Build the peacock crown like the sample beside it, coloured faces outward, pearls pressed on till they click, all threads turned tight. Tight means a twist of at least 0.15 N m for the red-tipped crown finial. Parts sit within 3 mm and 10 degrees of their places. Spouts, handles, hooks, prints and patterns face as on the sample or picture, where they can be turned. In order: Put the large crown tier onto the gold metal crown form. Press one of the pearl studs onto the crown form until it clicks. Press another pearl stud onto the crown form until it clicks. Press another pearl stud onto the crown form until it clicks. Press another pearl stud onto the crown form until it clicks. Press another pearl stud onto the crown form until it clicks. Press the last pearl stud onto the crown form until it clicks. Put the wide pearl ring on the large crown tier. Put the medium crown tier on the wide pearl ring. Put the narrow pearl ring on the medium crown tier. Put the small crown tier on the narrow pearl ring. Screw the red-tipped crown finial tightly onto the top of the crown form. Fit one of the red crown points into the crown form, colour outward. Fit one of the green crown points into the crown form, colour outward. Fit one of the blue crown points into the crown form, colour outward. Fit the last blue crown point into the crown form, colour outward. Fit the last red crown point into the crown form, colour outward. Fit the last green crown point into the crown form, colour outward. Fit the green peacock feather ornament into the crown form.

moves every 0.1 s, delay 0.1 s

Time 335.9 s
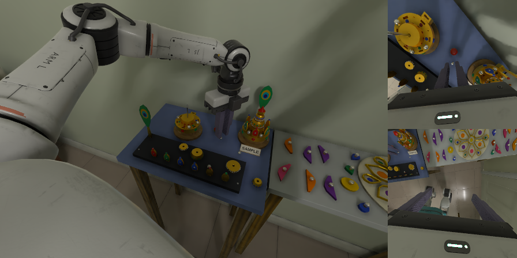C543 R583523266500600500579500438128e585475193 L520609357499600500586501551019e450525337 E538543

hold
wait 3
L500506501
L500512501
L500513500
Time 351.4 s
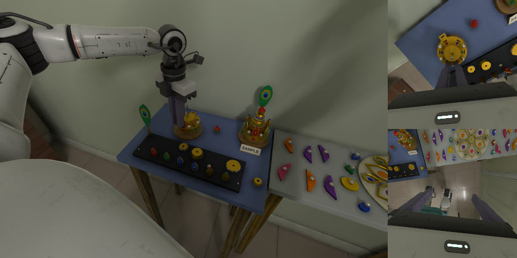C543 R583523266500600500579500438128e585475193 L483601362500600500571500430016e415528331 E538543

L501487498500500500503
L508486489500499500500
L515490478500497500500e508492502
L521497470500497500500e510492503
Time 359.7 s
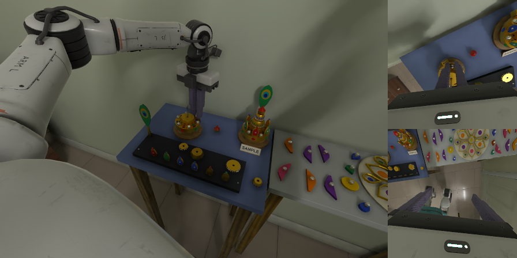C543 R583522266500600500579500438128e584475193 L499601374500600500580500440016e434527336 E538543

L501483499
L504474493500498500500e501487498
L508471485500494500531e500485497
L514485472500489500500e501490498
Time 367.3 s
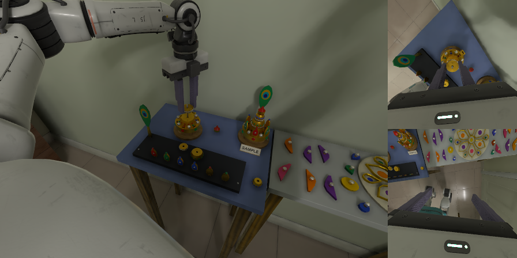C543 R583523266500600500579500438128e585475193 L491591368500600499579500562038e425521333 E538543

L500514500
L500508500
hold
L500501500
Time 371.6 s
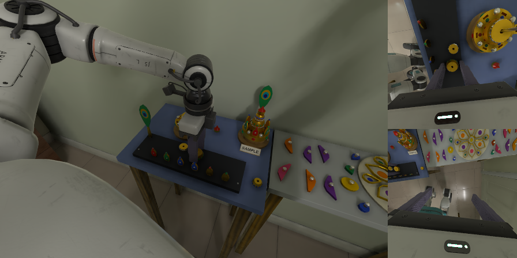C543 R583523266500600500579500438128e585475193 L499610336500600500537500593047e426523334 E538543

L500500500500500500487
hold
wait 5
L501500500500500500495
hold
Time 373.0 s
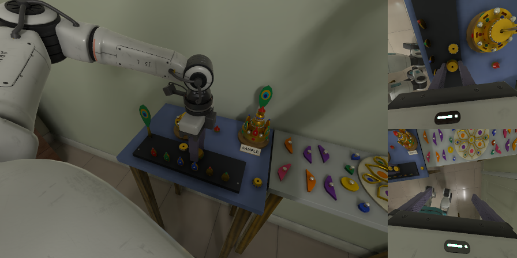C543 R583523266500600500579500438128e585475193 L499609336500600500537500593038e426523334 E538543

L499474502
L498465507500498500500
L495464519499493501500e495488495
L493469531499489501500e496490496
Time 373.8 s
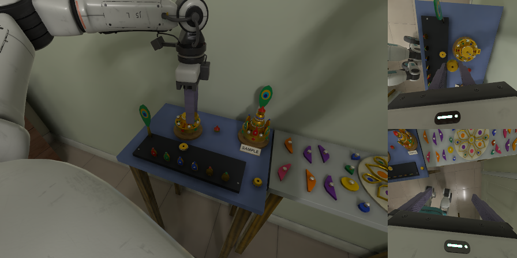C543 R583523266500600500579500438128e585475193 L495584355500600499515501599038e423516331 E538543

L492486532501489501500
L494496525501491500500
L496504515501495500500
L499508506500498500500
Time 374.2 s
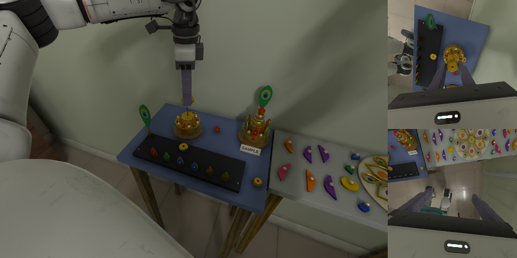C543 R583523266500600500579500438128e585475193 L491580367500600499500501600038e425515332 E538543

L501507501
hold
hold
hold
hold
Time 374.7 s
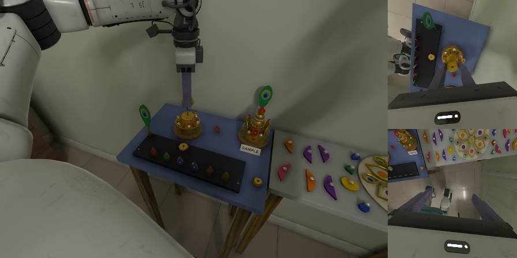C543 R583523266500600500579500438128e585475193 L491582368500600499498501600038e426516332 E538543

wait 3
L499503500
L498507499501500500500
L498512499
L499515500
L500521500
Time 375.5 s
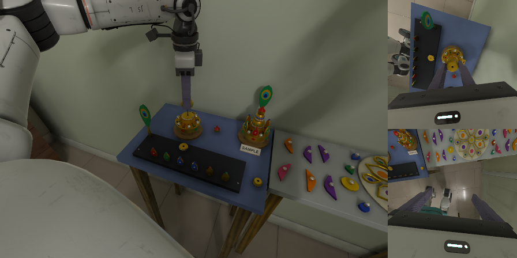C543 R583523266500600500579500438128e585475193 L491585368500600500498500600038e425517332 E538543

L500524500e501505502
L500519500
L500511500
L500505500
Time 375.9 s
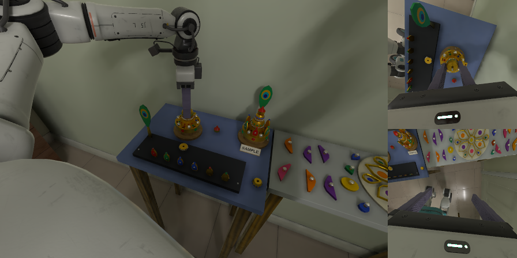C543 R583523266500600500579500438128e585475193 L491593368500600500498500600038e425520333 E538543

hold
hold
L500501500500500500510
L500501500500500500506
hold
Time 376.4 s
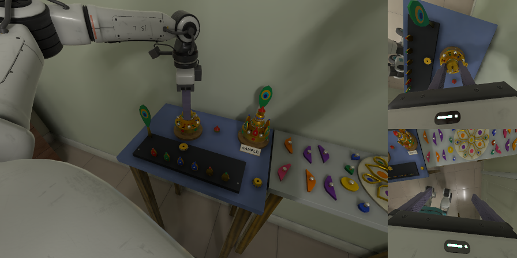C543 R583523266500600500579500438128e585475193 L491595368500600500498500600040e425520333 E538543

hold
hold
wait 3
L500492500
L500482500
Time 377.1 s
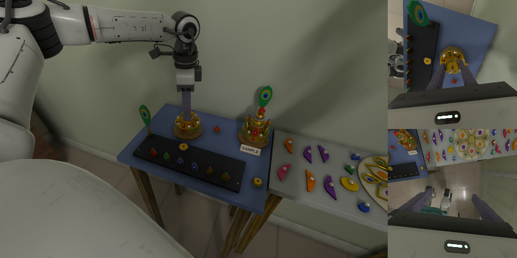C543 R583523266500600500579500438128e585475193 L491595368500600500498500600044e425520333 E538543

L500469497500497500500
L500462492500492500490
L498475480500479500500
L496494467499465500500e486494493
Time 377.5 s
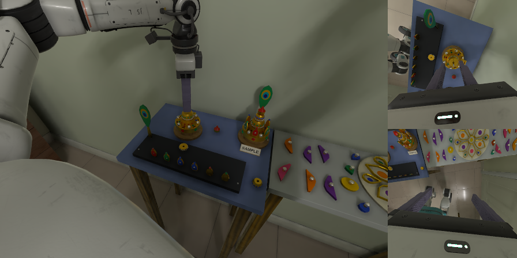C543 R583523266500600500579500438128e585475193 L491583366500600501493499600044e424517332 E538543

L495505462499460500500e483496492
L495511462499460500500
L496524467499464500500
L497537474499471500500
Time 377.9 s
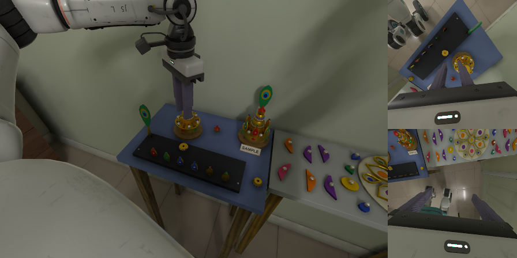C543 R583523266500600500579500438128e585475193 L489583351500600501440500580034e417515329 E538543

L499542484499483500500
L499540494
L500530499500499500500
L500518500e501510503
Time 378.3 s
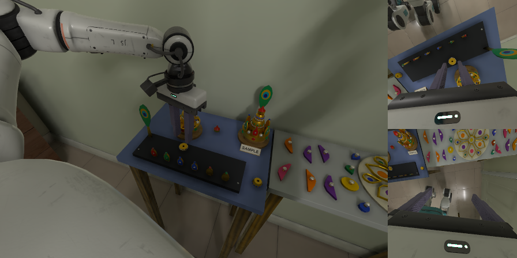C543 R583523266500600500579500438128e585475193 L488600343500600500420500561034e415521329 E538543

L500507500
hold
L500500500
hold
hold
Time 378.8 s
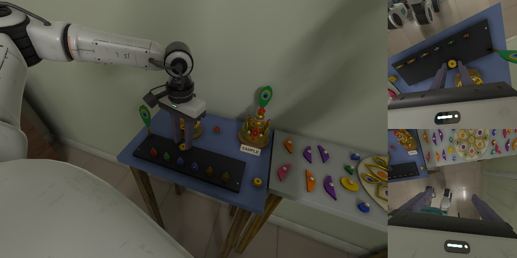C543 R583523266500600500579500438128e585475193 L488606343500600500420500560034e415524330 E538543

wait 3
L500506500
L500511500
L500511500
L500507500
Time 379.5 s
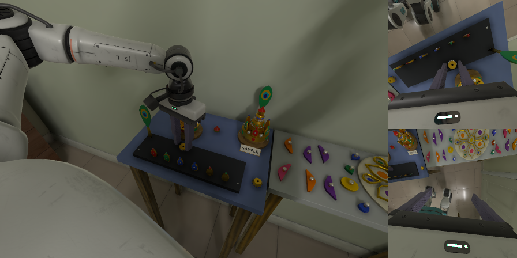C543 R583523266500600500579500438128e585475193 L488607343500600500420500560034e416524331 E538543

L500504500
hold
hold
L501500500500500500487
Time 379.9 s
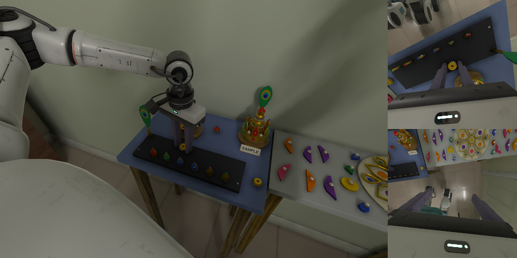C543 R583523266500600500579500438128e585475193 L488610343500600500420500560034e416525331 E538543

hold
hold
hold
hold
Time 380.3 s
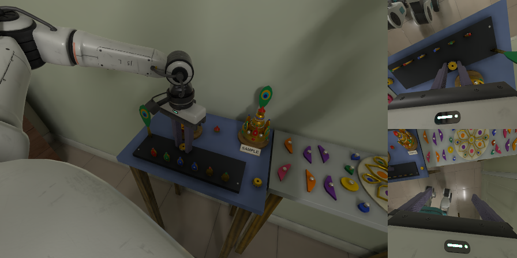C543 R583523266500600500579500438128e585475193 L488610343500600500420500560026e416525331 E538543

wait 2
L499499500500500500495
hold
L500500500
hold
L500499500
L500492500
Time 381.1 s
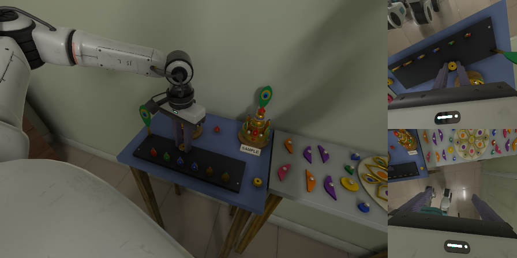C543 R583523266500600500579500438128e585475193 L488610343500600500420500560026e416525331 E538543

L500483500
L500470501499499500500
L501459503499498500500
L501460509500493500500
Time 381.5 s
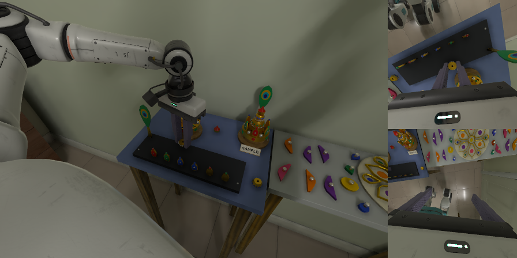C543 R583523266500600500579500438128e585475193 L488602343500600500420500560026e415523330 E538543

L502468516500487501500
L503478521500484500500e508488500
L503486523500483500500
L502489524500482500500
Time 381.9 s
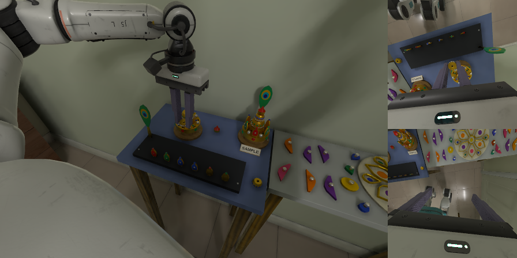C543 R583523266500600500579500438128e585475193 L489588350500600499411500546026e417518329 E538543

L503490523500482500500
L503490523501482500500
L503489523501483500500
L502491521501485500500
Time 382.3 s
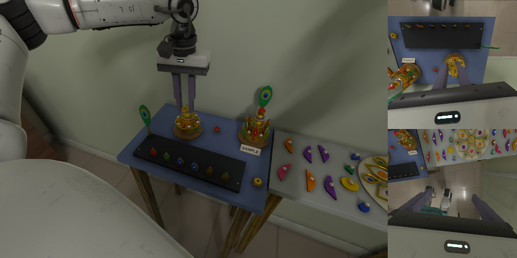C543 R583523266500600500579500438128e585475193 L490583360500600499402500519026e421516330 E538543

L502494517500487500500
L501501511500492500500
L501507505501496500500
L500506502
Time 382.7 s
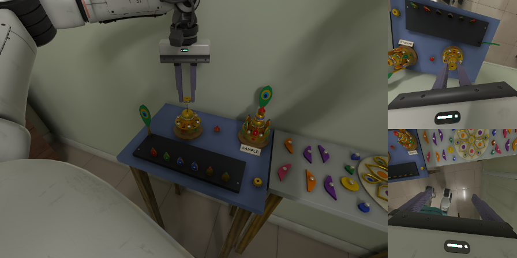C543 R583523266500600500579500438128e585475193 L491580367500600499400500500026e425515331 E538543

L500502500
hold
hold
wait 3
L500503501
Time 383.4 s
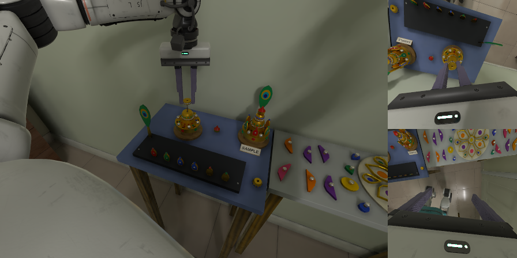C543 R583523266500600500579500438128e585475193 L491582368500600500400500499026e425515331 E538543

L500506501
L500509500
L500510500
L499514500
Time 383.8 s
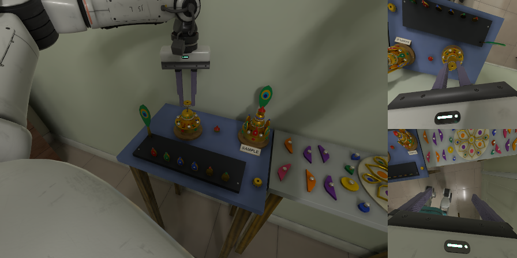C543 R583523266500600500579500438128e585475193 L491584368501600500400501499026e425516332 E538543

L499516500
L500514500
L500509500
hold
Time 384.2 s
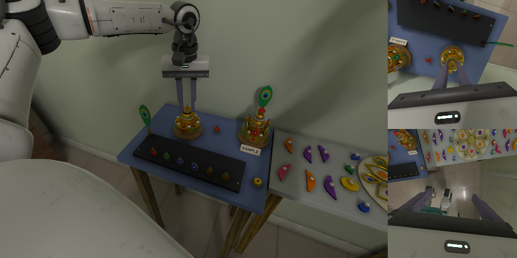C543 R583523266500600500579500438128e585475193 L491591368500600500400500499026e425519332 E538543

L500501500
hold
hold
L500500500499500501510
L500500500499500501506
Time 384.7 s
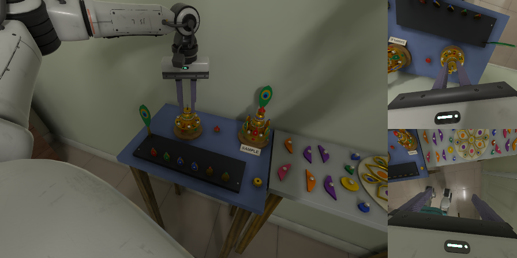C543 R583523266500600500579500438128e585475193 L491591368500600500400500499026e424519332 E538543

L500500500500500500500
hold
hold
hold
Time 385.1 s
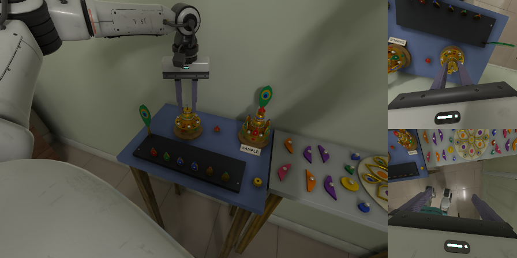C543 R583523266500600500579500438128e585475193 L491591368500600500400500499032e425519333 E538543

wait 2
L500493500
L501485499e502491498
L506476495500499500500
L511473488500497500503
